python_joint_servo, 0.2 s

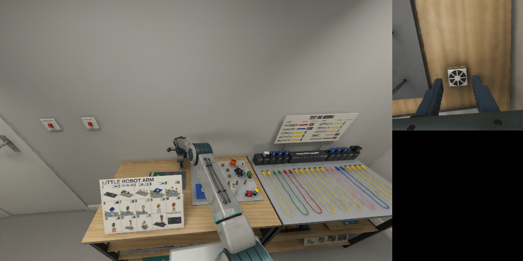R joints -9 76 13 49 -15 56 -63, 727 166 44, 0 -1 -100, 99 -11 0, 41. Torso joints 588. Base. Camera 11 139 857, 81 -10 -57, -12 -99 0
arm.servo_j([-0.156, 1.334, 0.223, 0.849, -0.268, 0.984, -1.104])
arm.gripper.move(0.041)
torso.move(0.588)
base.move(0.000, 0.000, 0.000)

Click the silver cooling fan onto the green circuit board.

arm.servo_j([-0.160, 1.382, 0.220, 0.816, -0.270, 0.967, -1.106])
